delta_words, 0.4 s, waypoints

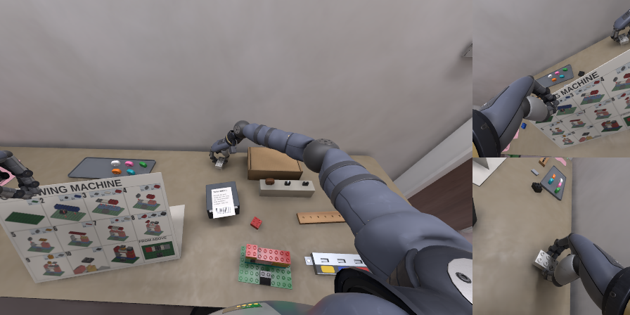R -80 573 531, 0 100 0, -98 0 20, 26, tips 15 25 124, 24 66 125, 6 66 125, -10 40 59, -21 40 53. L -429 281 175, 0 100 0, 23 0 -97, 0, tips 15 -41 124, 23 -50 125, 6 -49 125, -10 -41 60, -22 -40 55. Base. Head -13 46. Camera 602, 0 72 70, 100 0 0

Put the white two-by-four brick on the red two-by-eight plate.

R up 70 near 40 cw 12 close 15t501519494i499492497m500491497r500501498l500502497 L right 0t500498499i500501500m500501499r500500499l501500499 B500500499 E498500
